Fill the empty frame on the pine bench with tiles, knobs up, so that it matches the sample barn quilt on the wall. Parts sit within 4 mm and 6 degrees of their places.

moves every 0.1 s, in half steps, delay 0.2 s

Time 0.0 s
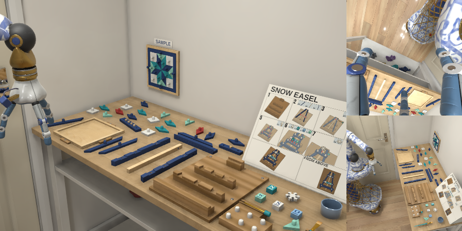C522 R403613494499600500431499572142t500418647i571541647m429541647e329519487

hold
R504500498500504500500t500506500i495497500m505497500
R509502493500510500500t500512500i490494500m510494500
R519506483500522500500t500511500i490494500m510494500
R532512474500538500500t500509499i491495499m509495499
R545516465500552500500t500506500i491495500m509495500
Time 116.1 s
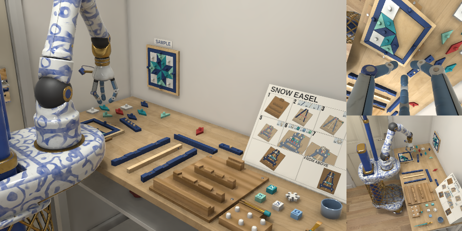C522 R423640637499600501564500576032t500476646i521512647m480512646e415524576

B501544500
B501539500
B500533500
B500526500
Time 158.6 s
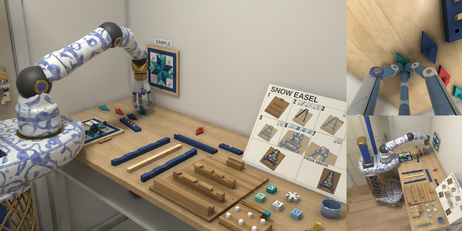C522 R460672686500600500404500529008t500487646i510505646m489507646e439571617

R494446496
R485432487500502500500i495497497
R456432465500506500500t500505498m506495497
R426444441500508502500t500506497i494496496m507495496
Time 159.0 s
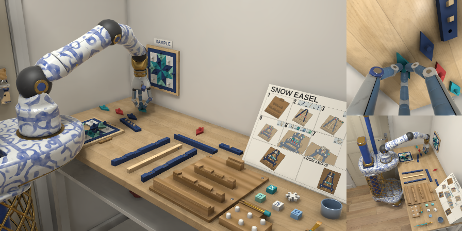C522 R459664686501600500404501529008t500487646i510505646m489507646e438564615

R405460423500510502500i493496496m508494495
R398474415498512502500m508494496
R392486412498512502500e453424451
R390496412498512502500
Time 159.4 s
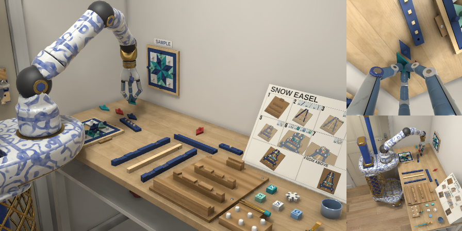C522 R447654675501600501406500534008t500488646i509505646m489506646e433548607

R390506410498512502500
R392514412498512502500
R398524417498510502500
R407536425498508502500
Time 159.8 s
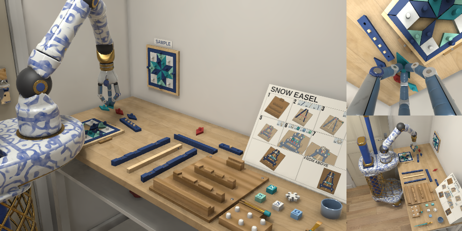C522 R424653656501600501409501542008t500488646i509505646m489506647e421534597

R432548445498506502500
R456552465498506504500
R479544484
R492530495
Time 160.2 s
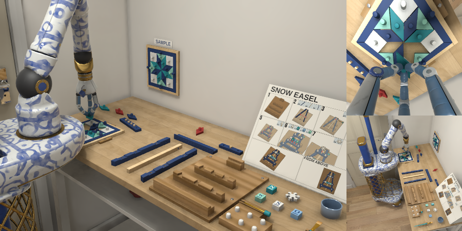C522 R406660641502600500412501548008t500487646i509505646m489506647e411529597

R498516498
Rt500507497i494497497m508494495
R500500500
hold
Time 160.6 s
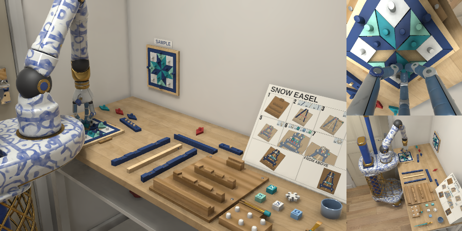C522 R404667639500600499413500549008t500488646i509505646m489506647e411532602

hold
hold
R500500500500500498500
R502504500502500494500
R502506500504502494500
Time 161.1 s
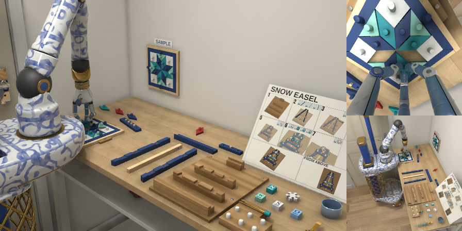C522 R404667639500600499413500549008t500488646i510505646m489506646e411532602

R500508498
R500510498
R500512500
R500510502
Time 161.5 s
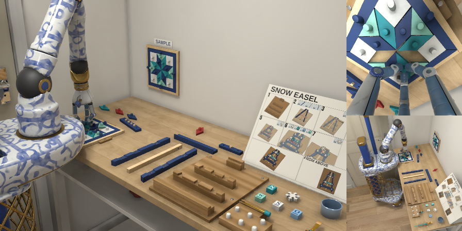C522 R404668639503600501414502550008t500488646i510505646m489506646e408532604

R500506502
R500502500
hold
hold
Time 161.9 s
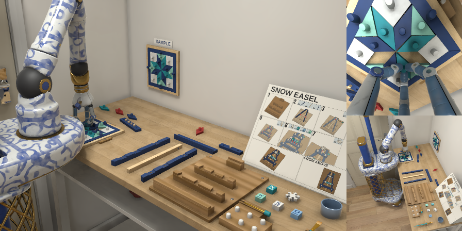C522 R404670639503600501414502550008t500488646i510505646m489506646e408533606

R500502500t500504499i497498499m504496498
Rt500501500i499500500m501500500
Rt500499500i501500500m499500500
Rt500498500i502501500m499501500
Rt500498500i502501500m498501500
R500500500t500497500i503502500m497501500
R502490500t500491500i509506500m492505500
R502474502t500488500i510506501m490505500
R503454516500506500500t500493500i507504501m494504500
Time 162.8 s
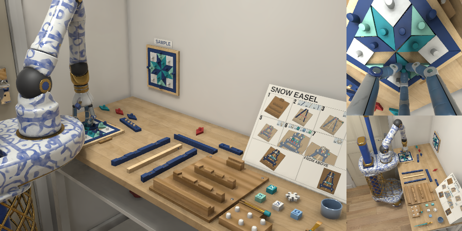C522 R404670639503600501414502550012t500485646i512506646m487507646e408533606

R505442536500516502500t500498500
R511446571500530502500
R517458603500544502500
R518472622500550502500
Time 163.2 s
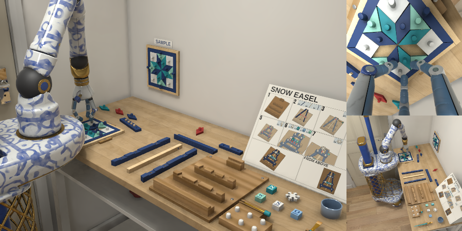C522 R405660644503600501418502557032t500475646i520511647m479512646e409529600

R519484628500552504500
R519496628500554502500
R519504626502554502500
R518512618502550500500
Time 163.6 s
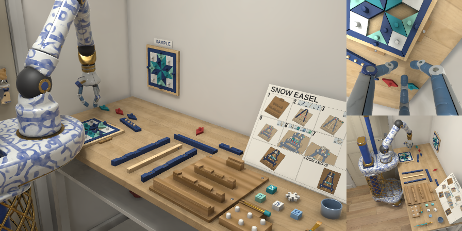C522 R408655670501600499443501582032t500476646i520511647m479512646e411539612

R517518607502546500500
R514524587504536500500
R509528565504528500500
R507526537504516498500
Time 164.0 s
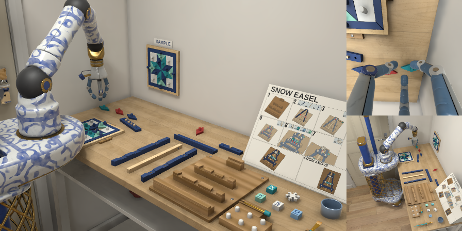C522 R411658693500600498475502597032t500476646i521511647m479512646e410554626

R503522518502508498500
R502512506
hold
hold
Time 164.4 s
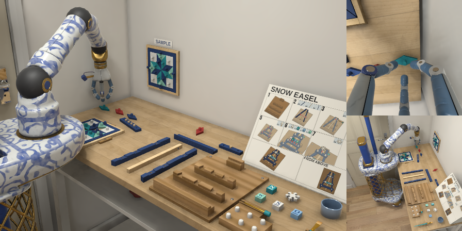C522 R412662700500600499485501599032t500476646i521511647m479512646e409560630

hold
R502516500t500502500i497499500m502499500
R502530500t500505500i495498500m504497500
R502538498
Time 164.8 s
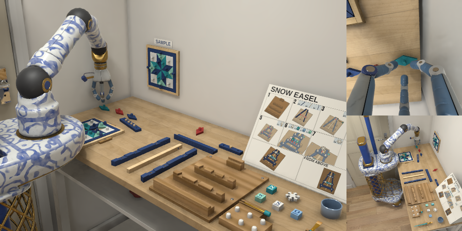C522 R412663701500600500485500599032t500476646i521511647m479512646e409560630

R502534498502500500500t500505500i495497500m504497500
R500524500t500504500i495497500m504498500
R500516500t500504500i495497500m504498500
Rt500505500i495497500m504498500
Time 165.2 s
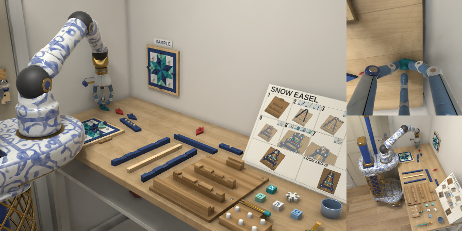C522 R413669701500600500485500599022t500481646i516509647m483510646e410563632

Rt500504500i495497500m504498500
Rt500505500i495497500m504497500
Rt500503500i499500500m501500500
Rt500503498i495497497m505497497
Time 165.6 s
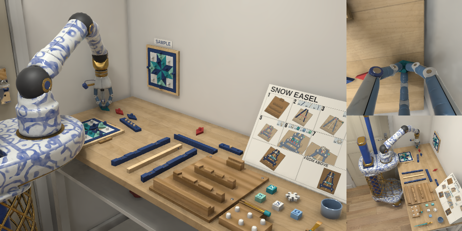C522 R413671701500600501485499599010t500487647i510506648m488507647e410564632

Rt500506496i491495494m509495494
Ri491494494
Ri492495495m508496496
hold
hold
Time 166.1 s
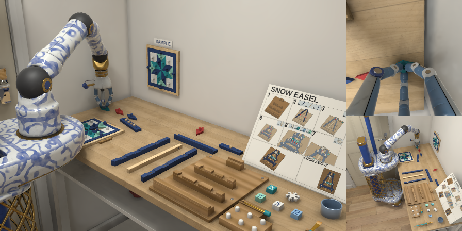C522 R413672701500600500485500599008t500488646i509505646m488506646e410564632

R500486500
R500470498
R500448496500498500500
R501434486500492500500
